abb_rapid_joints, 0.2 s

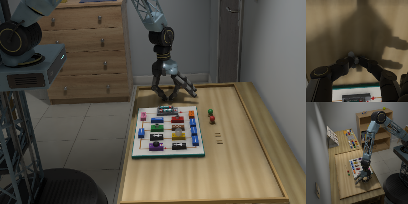R joints 11 42 23 118 -42 24 52, 638 75 37, 6 0 -100, 99 -12 6, 9, tips 0 -19 176, 30 119 161, 0 14 178, -30 120 161. Torso joints 488. Base. Camera 578 -1379 708, -1 90 -43, 100 -2 -6
MoveAbsJ [11.4,42.5,23.2,118.0,-42.2,24.2,51.7], vmax, fine, tool0;
g_MoveTo 9.4;
Set_thumb [0.0,-18.7,175.7];
Set_index [30.3,119.5,161.2];
Set_middle [0.0,14.0,177.9];
Set_ring [-30.3,119.8,161.1];
Set_torso [488.2];
Set_base [0.0,0.0,0.0];

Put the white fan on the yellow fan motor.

MoveAbsJ [11.6,42.3,23.5,118.1,-42.2,24.4,51.2], vmax, fine, tool0;
g_MoveTo 0.0;
Set_thumb [0.0,-11.2,173.3];
Set_index [30.3,111.5,167.2];
Set_middle [0.0,3.2,173.0];
Set_ring [-30.3,111.8,167.1];
